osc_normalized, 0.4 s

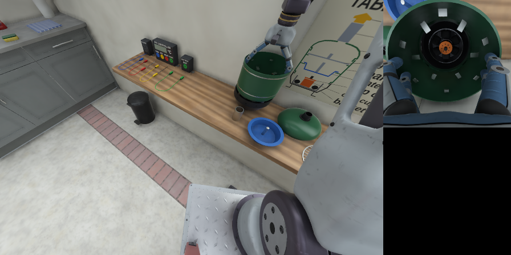R 838 -50 242, 0 1 -100, 48 88 1, 126, tips 18 -88 134, 18 81 144, -18 81 144, -18 -88 140. Camera 248 199 559, 56 7 -82, 13 -99 0

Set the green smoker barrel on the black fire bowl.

[0.008, -0.011, -0.024, 0.035, -0.014, 0.000, -1.00, 0.000, 0.000, 0.000, 0.000, 0.000, 0.000, 0.000, 0.000, 0.000, 0.000, 0.000, 0.006]
